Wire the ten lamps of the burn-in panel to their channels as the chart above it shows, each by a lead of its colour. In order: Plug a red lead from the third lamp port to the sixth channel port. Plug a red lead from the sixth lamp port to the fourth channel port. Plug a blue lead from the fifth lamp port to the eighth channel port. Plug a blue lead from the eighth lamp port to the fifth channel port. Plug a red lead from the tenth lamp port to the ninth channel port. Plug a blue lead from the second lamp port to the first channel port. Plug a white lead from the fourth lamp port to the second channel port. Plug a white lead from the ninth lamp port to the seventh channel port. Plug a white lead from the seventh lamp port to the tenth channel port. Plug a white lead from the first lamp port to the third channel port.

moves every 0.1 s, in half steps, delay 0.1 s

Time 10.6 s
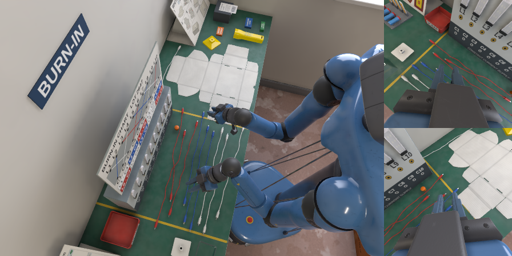C565 R532782402451571551573500569022e624789378 L505782307432571480472500596022e596789281

R497500522500522500500 L487500483500472500500
R488500527500528500500 L475500485500466500500
R478500531500530500500 L467500486500464500500
R472500533500530500500 L465500488500462500500
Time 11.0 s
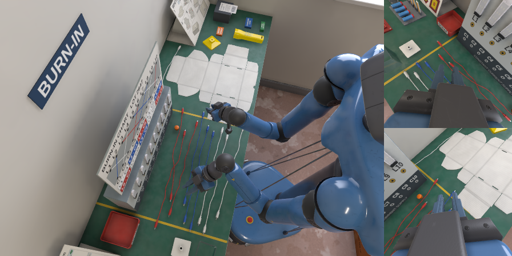C565 R529782408462571560585500553022e616788378 L501782304439571465450500587022e589787286

R468500530500530500500 L464500492500462500500
R462500530500530500500 L464500496500462500500
R456504530500532500500 L466504498500462500500
R442522533500532500500 L466522502500462500500
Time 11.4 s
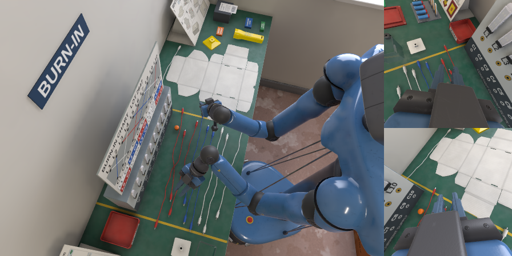C565 R521782414478571567595500532022e601784378 L493782302452571448427500568022e577783294

R428544534500530500500 L468544506500462500500
R428564530500526500500 L472564506500466500500
R435576524500522500500 L477578509500472500500
R439584521500518500500 L481584509500476500500
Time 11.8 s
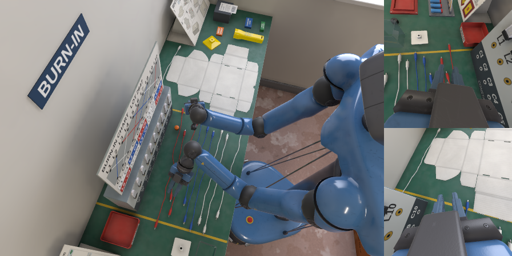C565 R505796421493571570599499511022e586777379 L486796304467570437412500547022e569779298

R445584519500514502500 L485582509502480500500
R461566512500508502500 L492564506502488500500
R478542505 L498540502
R490518501 L502518502
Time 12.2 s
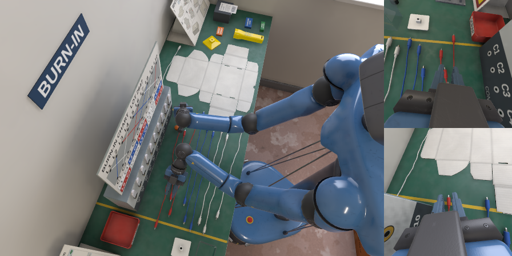C565 R496810424498570571600499503022e577770380 L484810305474570434407500537022e566777300

R498504500
hold
hold
hold
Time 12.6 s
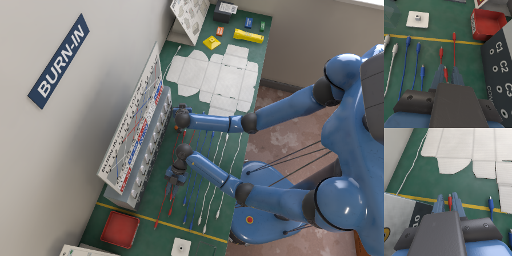C565 R496810424497570571600500504022e577770380 L484810305473571435407500538022e566777300

R500504498500504500500 L498504498500498500500
R502508498500508500500 L500508498
R502520500500512500500 L500520498500496500500
R504532500500514500500 L500530498500494500500
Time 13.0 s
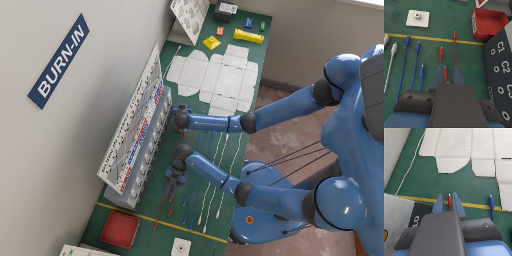C565 R496813424502570571600500498022e575769380 L484813304475571434407500536022e566777300

R502536500498510500500 L498536498
R500536500498506500500 L500536500500498500500
R500526500 L500524500
R502512500 L500512500
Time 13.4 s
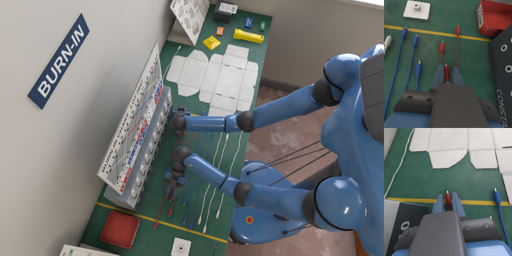C565 R496820424506571570600500492022e572766381 L484820304476570433406500534022e565777300

hold
R500502500
hold
R498500500500500500478 L500504500500500500478
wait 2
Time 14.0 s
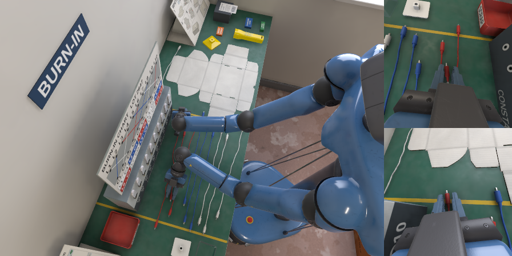C565 R497821424505571570600500492022e572766381 L484820304476570433406500534022e565776300

hold
hold
hold
hold
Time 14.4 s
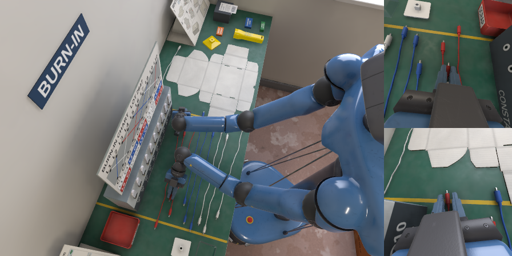C565 R497820424505571570600500492012e572766381 L484820304477570433406501533011e565776300

hold
hold
hold
hold
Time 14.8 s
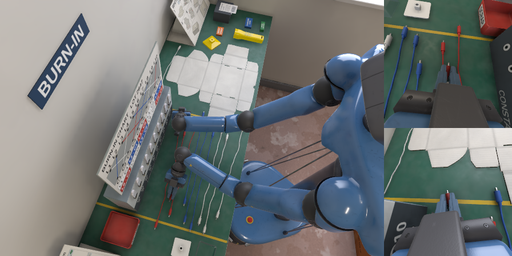C565 R497820424505571570600500492010e572766381 L484820304477570433406501533010e565776300

hold
R498502500
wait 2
R498500500 L498500502
R498494498500498500500 L498496504
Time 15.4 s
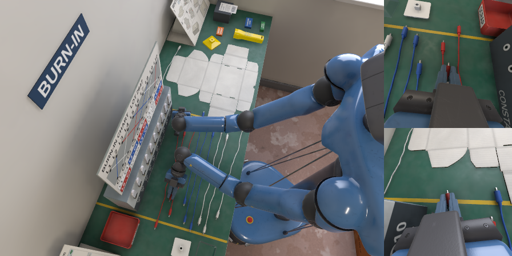C565 R496820424505571570600500492010e572766381 L484820304476570433406501534010e565777300

R500480492500496500500 L498482504502504500500
R503466486500494502500 L498464504502508500500
R509454474500486504500 L496448500500518502500
R518448463502476506500 L494438494500526502500
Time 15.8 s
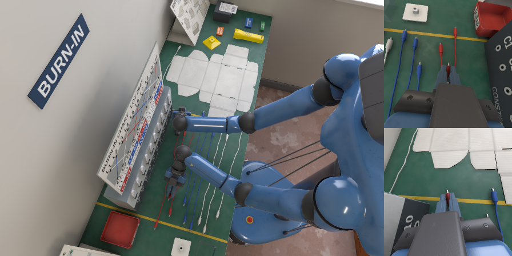C565 R497814421500571570600501499010e577770379 L483813305471571436409500541010e567778299

R524454457502468508500 L492442492500532502500
R527462453500466508500 L488450491500536502500
R527470451500466506500 L488456493500538502500
R525474451500464506500 L488460495502538502500
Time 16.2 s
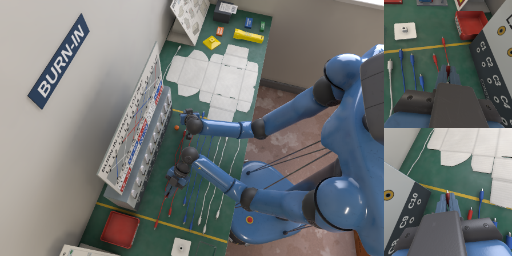C565 R503805410478571567597507524010e594780376 L481801303454571446423498563010e573782294

R521476449498464508500 L490462497502538502500
R517476447498466508500 L492462502502538502500
R507474446498466508500 L494460506502538502500
R497474446496464508500 L494462508502538502500
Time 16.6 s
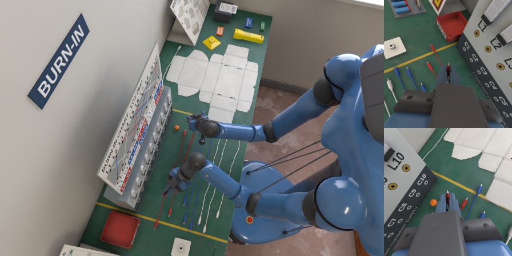C565 R506800399457570557586513549010e606785375 L479793303440571463444496583010e578784290

R487476447496464508500 L493462512502538502500
R481476447496464506500 L495462514502538500500
R481476445494466506500 L495460516502538500500
R481476443494466506500 L497462518502538502500
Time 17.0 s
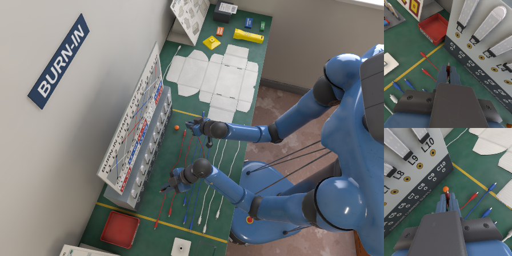C565 R503794387440570540569520569010e610786375 L478784306431571483471495595010e579785287

R481476441494464506500 L499464520502538502500
R481476439494464506500 L499464522502538500500
R481482437494464506500 L499472524502538500500
R479490439492464504500 L499482524502538500500
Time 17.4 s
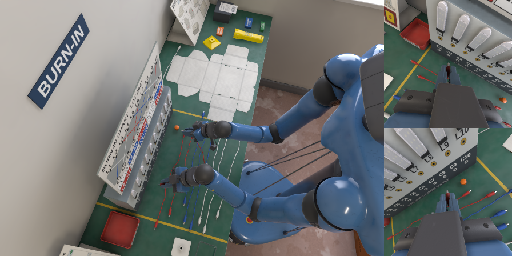C565 R499789373430568519547525584010e610786375 L478777311429570504500493600010e578785285

R473500440492466504500 L497496524502536500500
R467514444494470504500 L493506524504534500500
R454536457496478502500 L481520523502524498500
R441552475496486500500 L469530522500514498500
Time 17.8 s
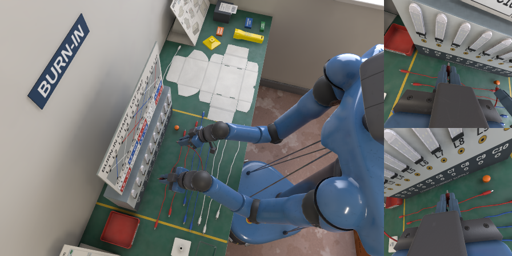C565 R492793361426567500527530591010e607786374 L475778316433570522523492597010e576784284

R433562488 L461538520
R432566496 L457538516
R444558499500500502500 L463532514
R458544500 L471524510
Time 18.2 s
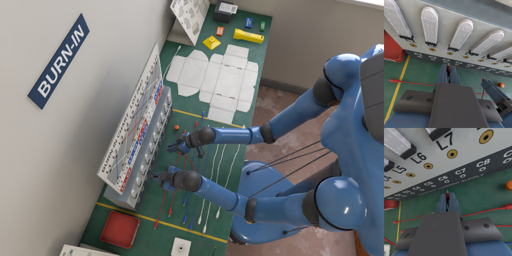C565 R478806359426567497525531592010e599783373 L466787320434571524526492596010e573783285

R472524500 L482512507
R484510503 L490504503
R490504503 L492502502
R492500504 L492500502
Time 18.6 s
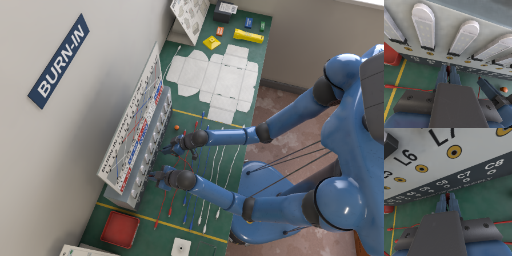C565 R473810359426567497525531592010e595781373 L463789321433571524526492596010e571782285

L494498502
R498498502
hold
hold
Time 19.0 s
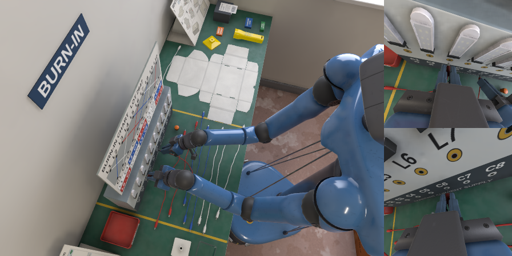C565 R472810359426567497525531592010e594781373 L462788321433571524526492596010e570782286

hold
hold
hold
R502498500
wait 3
R498500500 L498500502
R496498500 L496498504
R490498503 L488498505
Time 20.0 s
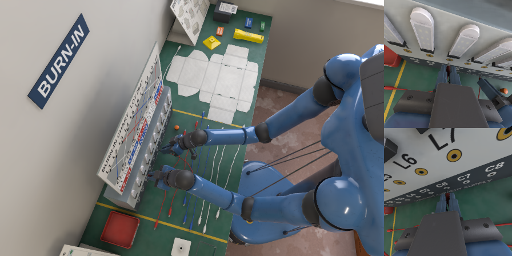C565 R472810359426567497525531592010e594781373 L462789322433571524526492596010e569782286

R484498505 L482498507
R480498505 L478498507
R478498507 L478498507
R478498505 L478498507502500502500
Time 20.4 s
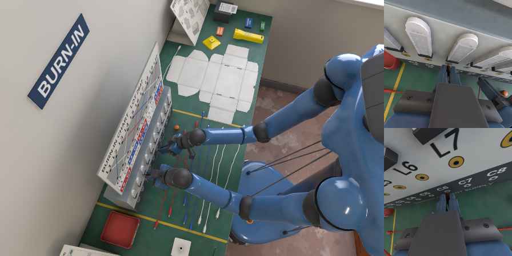C565 R470809360427568497525531592010e591779373 L459788322434572524526492596010e566780287

R480498505 L478500507
R480500505
hold
L484500505
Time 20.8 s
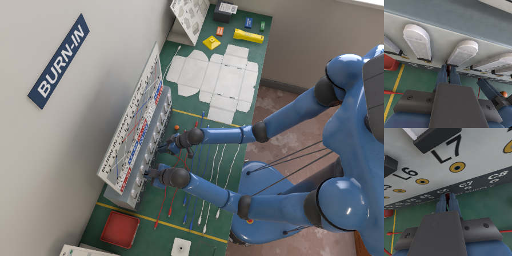C565 R469809360427568497525531592010e590778373 L458788323435572524526491596010e565780287

L484500505
R492498502 L490500503
R498498500 L496500502
R504498498 L502500500
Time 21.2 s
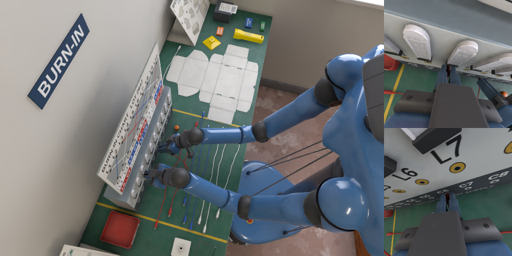C565 R469809360427568497525531592010e591779373 L458788323434572524526491596010e566780287

R508498496 L506500498
R510498497 L506500498
hold
hold
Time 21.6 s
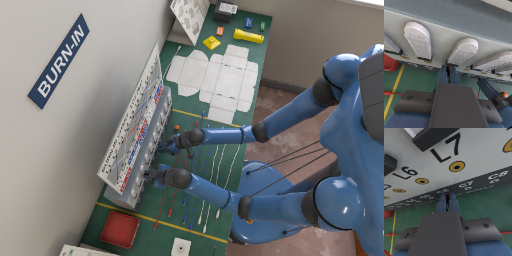C565 R469809360425567498525531592010e592779373 L458788323433570524526491596010e567781287

hold
R504498498 L502500500
R500500500500500498512 L500500502500500500512
R500500500
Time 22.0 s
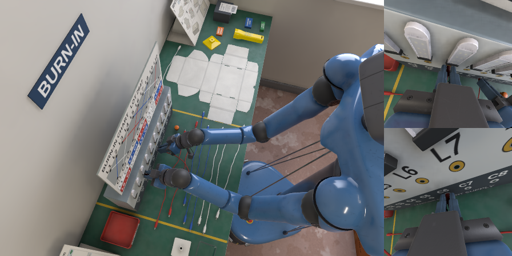C565 R469809360426567498525531592010e591779373 L458788323433570524526491596010e567781287

R500500500
L500498500
hold
hold
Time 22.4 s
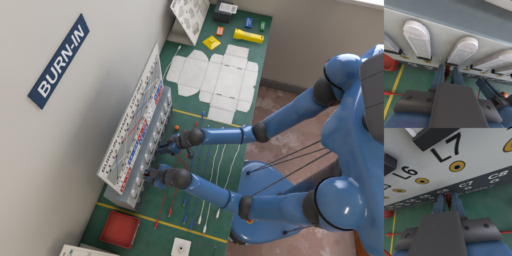C565 R469809360426567498525531592022e591779373 L458788323433570524526491596022e567781287

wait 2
R506492500 L504496498
R516484499 L508490496
R538464500 L520480493
R560444501 L531468488
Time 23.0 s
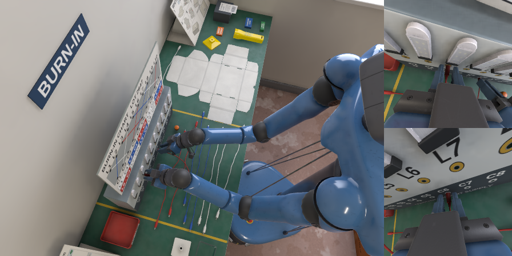C565 R472807360426567498525531592022e594781373 L459787322433570524526491596022e568781286

R576432502 L539458484
R580430502500502500500 L541458482
R570442510502508498500 L533466474500492500500
R553458519504516498500 L526476463498484500500
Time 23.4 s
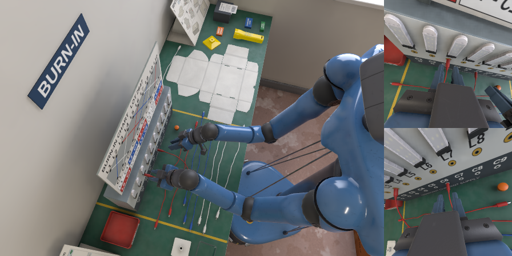C565 R488793361426567498526531591022e605785374 L468778319433570524525491596022e571782285

R537478526506526496500 L517488453498474498500
R524492533506534496500 L511496445498466498500
R520496537508538496500 L507498440496464500500
R518498537508538494500 L509500440496462500500
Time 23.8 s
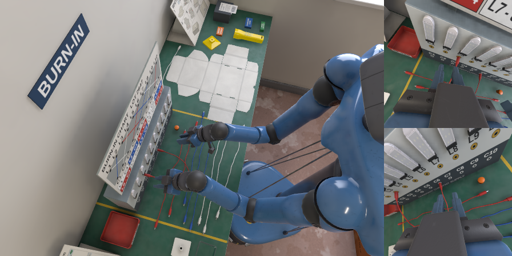C565 R495788368429568517545526585022e606785373 L472776308430571508504492600022e574784284

R518498535506538494500 L511500443498462500500
R518500533506538494500 L511500445498462500500
R518500533506538494500 L509498444496462500500
R516500531506538494500 L509500446496462500500
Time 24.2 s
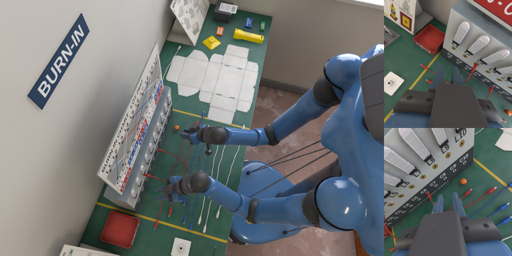C565 R499788376440570539569520570022e602784371 L474776295430571487476494597022e575784284

R516498529506538492500 L507500450498462500500
R515500527504538492500 L503500454498462498500
R511504525504538492500 L496508458498464498500
R509512523504536492500 L494520462496464498500
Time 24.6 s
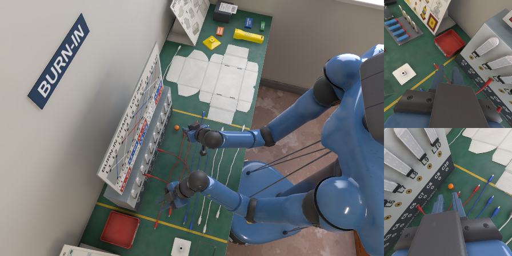C565 R502788382457570557587514548022e596781368 L475776284438571467449496586022e572783285

R505526520502536492500 L490542465496462498500
R501540518503538490500 L488562471498462500500
R497548516503538490500 L485574475498462500500
R491550514500536492500 L483580477498464498500
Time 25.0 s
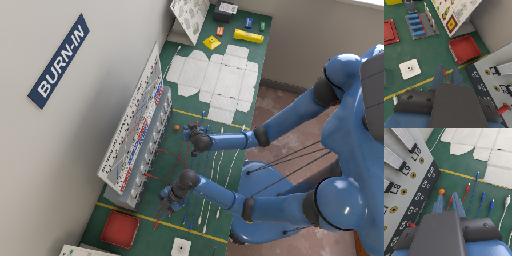C565 R503795386480571568597506521022e587776367 L473787277451571449427498568022e569782286

R487552511500534492500 L481582483498466498500
R488550507500532494500 L485580489500468498500
R490542505498522496500 L488566495500478500500
R492532504498512496500 L492550498500488500500
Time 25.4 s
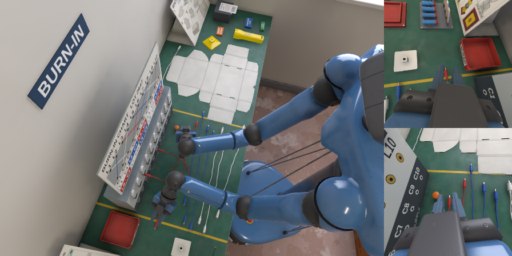C565 R500806389502570571600501496022e576768366 L469805274466571438412500547022e564779287

R496518502 L496528500
R498506500 L498510500
hold
L502500500500500500500
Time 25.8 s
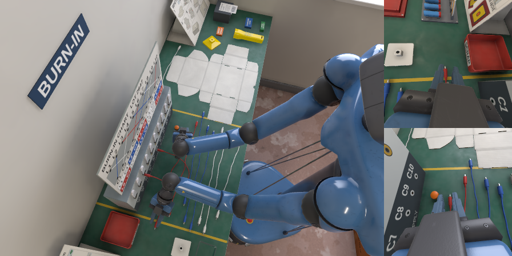C565 R499810389505571571600499493022e574766366 L468810273468571437410500544022e563778287

hold
hold
R500504500 L500502500
R502510498 L500508500
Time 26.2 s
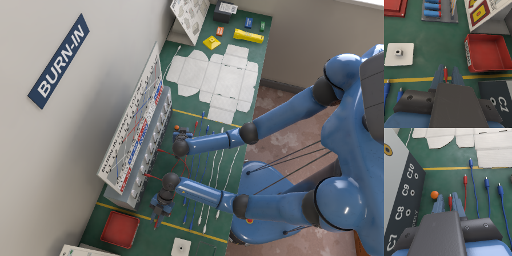C565 R499810389505571571600500493022e574766366 L468810273469571436410500544022e563778287

R502520498 L500520500
R502532500 L500530500
R500538500 L500536500
R500536500 L502536500
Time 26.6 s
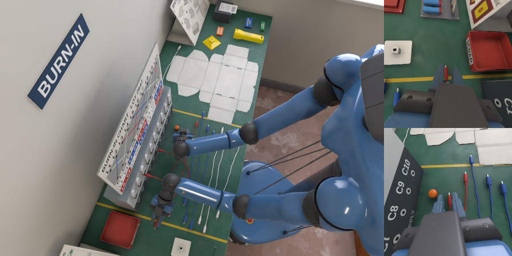C565 R499816389505571571600499493022e574766365 L468816273469571436410500544022e563779287

R500524500 L502526500
R500512500500500502500 L500512500
L500504500
R502502500
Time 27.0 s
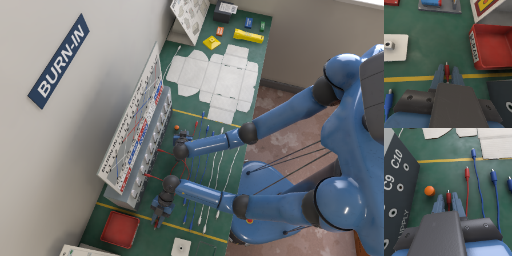C565 R499820389505571571600500493022e573766365 L468820273469570436410500544022e563779287

R500500500500500500478 L500500500500500500478
hold
hold
hold
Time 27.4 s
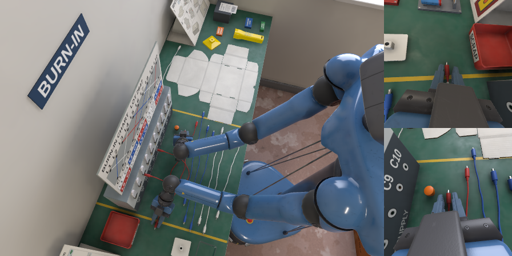C565 R499821389505571571600500493013e573766365 L468820273469570436410500544014e563779287

hold
L500500500
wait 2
R500496500 L500496500
R500482500e500482500 L500482500e500482500
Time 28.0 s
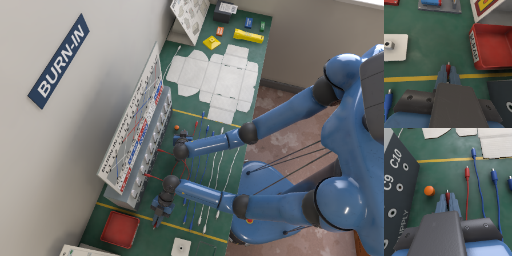C565 R499820389505571571600500493011e573766365 L468820273469570436410500544011e563779287

R502466500e500464500 L500464500e500464500
R502452500e500456500 L502452500e500456500
R502448500e502460500 L502448500e500458500
R502450500e500460500 L502450500e500460500
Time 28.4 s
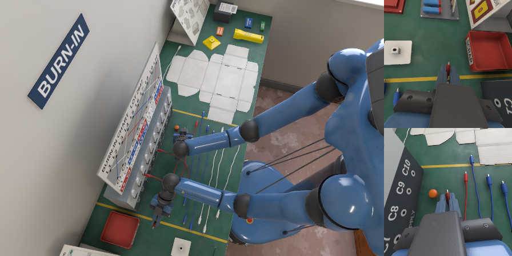C565 R499811389505571571600500493011e573758365 L468811273468571437410500544011e563770287

R500458500e500458500 L500458500e500458500
R500464500e498456500 L500466500e500458500
R500476500e496462500 L500476500e500464500
hold
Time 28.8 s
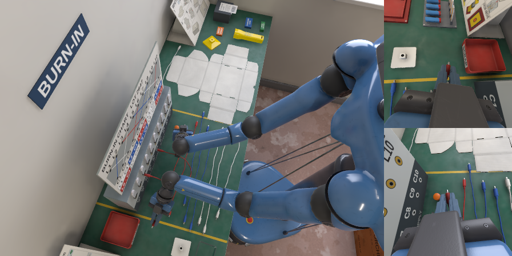C565 R499803389505571571600500493011e573748365 L468803273469571436410500544011e563761287

hold
R500500500
hold
hold
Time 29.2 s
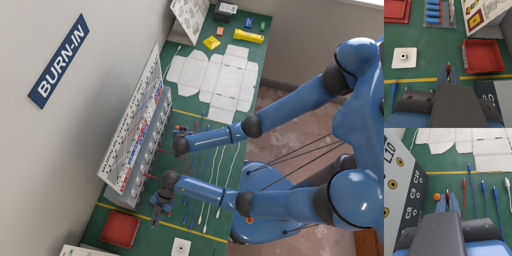C565 R499803389505571571600500493011e573748365 L468803273469571436410500544011e563761287

hold
hold
R500496500500498500500 L502498500500502500500
R500492500500494500500 L504496502502508502500
R500486498500484502500 L508492508504518504500
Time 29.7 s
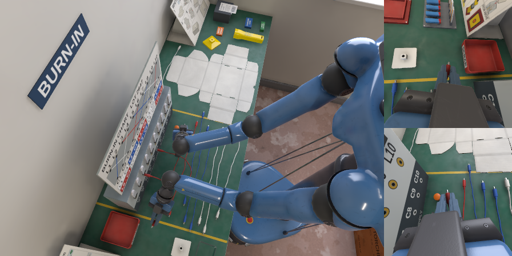C565 R499803389504571571600500494011e574749365 L468803274468571437411500546011e565762287

R498478494500472506500 L513486515504526504500
R498470492500466506500 L519484521504532506500
R499466488500464506500 L521482525504536508500
R497468486500464506500 L521482527506538506500
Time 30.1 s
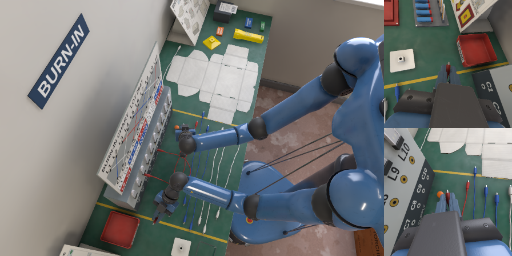C565 R499797387487571569599504515011e586758367 L471800277453571448423495563011e577767284

R493470482500464506500 L520482531506538506500
R491470477500462506500 L520484535506536506500
R491468475498462506500 L518484539508536504500
R491468473498464506500 L516482543508538504500
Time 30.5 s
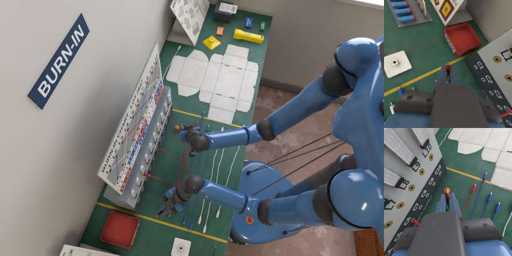C565 R497791383465571561590508543011e595763368 L476796285437570467444488582011e589770280

R490470471496464506500 L513482547508538504500
R488470469496462506500 L513484549508538502500
R488470467496462506500 L513484551508538502500
R488468465496462506500 L513482553510536503500
